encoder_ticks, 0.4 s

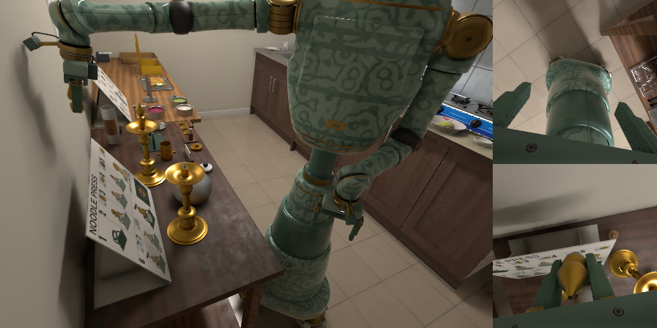R joints 67 69 -61 57 103 -97 58, 454 -656 1212, 14 -15 -98, -68 -73 1, 29. L joints -3 0 -31 90 32 -105 65, 274 79 890, 0 0 -100, 0 -100 0, 110. Torso joints 575. Base. Camera 919 -44 1501, -80 -23 -56, -34 94 9
2810,2838,1354,2696,3220,942,2712,29,2016,2053,1692,3072,2409,852,2782,110,575,0,0,2048

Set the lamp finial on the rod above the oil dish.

2809,2840,1354,2696,3221,942,2711,19,2015,2052,1691,3073,2408,852,2783,110,575,27,28,2048
